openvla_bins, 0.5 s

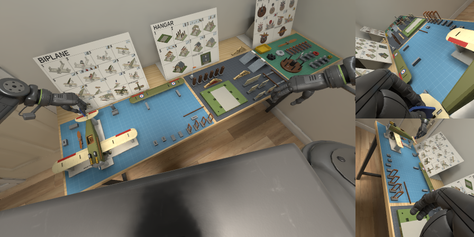R 385 -64 464, 0 48 88, -95 -26 15, 50, tips 13 8 104, 20 70 105, 5 70 105, -8 34 55, -18 33 50. L -435 -33 582, 3 46 89, -89 41 -18, 0, tips 13 -32 104, 19 -44 106, 5 -44 105, -8 -36 47, -18 -35 43. Base. Head -12 62. Camera 1425, 0 -47 -88

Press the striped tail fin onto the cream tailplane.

128 128 128 128 128 128 159 128 128 128 128 128 128 128 128 128 128 128 128 128 128 128 128 130 131 133 130 125 0 128 128 128 128 128 128 128 128 128 128 128 128 128 128 128 128 128 128 128 128
